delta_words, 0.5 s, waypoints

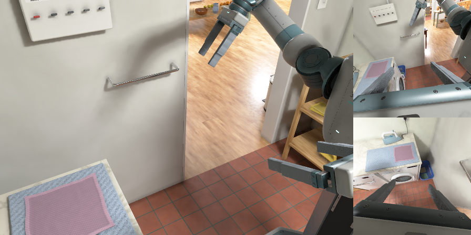R 106 407 901, -52 83 -20, -18 12 98, 114. L 266 431 449, -37 51 78, 91 3 42, 128. Camera 1763, 0 59 81, 100 0 0

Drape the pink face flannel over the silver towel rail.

R left 116 down 80 near 5 tipaway 2 ccw 4 close 12 L left 1
